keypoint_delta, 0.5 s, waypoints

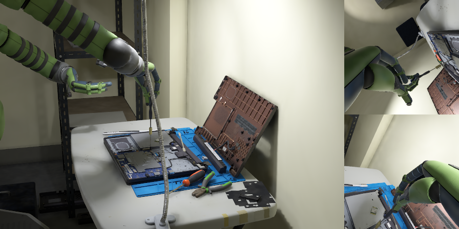R -68 403 1373, 18 94 30, 47 -35 81, 1, tips 17 33 147, 24 48 142, 6 50 141. L -223 397 1513, 98 0 -18, 18 -1 98, 26, tips 15 -20 147, 23 -62 144, 7 -62 144. Camera 597, 0 31 95, 100 0 0

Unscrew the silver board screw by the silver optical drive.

R487494512522498487527501472t500514499i497490495m500493497 L500500500500499505498499496t500501500i500500500m500500500
